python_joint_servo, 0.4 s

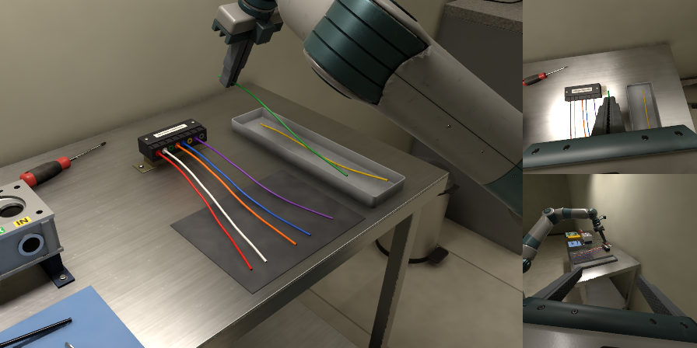R joints 81 44 -26 99 -62 80 -8, 578 -169 308, 18 93 -32, 97 -23 -12, 128. L joints -27 130 33 86 -70 71 36, 662 522 165, 40 13 -91, 30 -96 -1, 3. Torso joints 466. Base. Camera -176 893 542, 74 -40 -55, -46 -89 3
right.servo_j([1.411, 0.773, -0.459, 1.720, -1.085, 1.391, -0.138])
right.gripper.move(0.128)
left.servo_j([-0.475, 2.263, 0.571, 1.495, -1.224, 1.245, 0.628])
left.gripper.move(0.003)
torso.move(0.466)
base.move(0.000, 0.000, 0.000)

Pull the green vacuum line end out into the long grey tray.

right.servo_j([1.412, 0.773, -0.459, 1.720, -1.085, 1.391, -0.137])
left.servo_j([-0.592, 2.385, 0.596, 1.582, -1.249, 1.112, 0.857])
left.gripper.move(0.000)
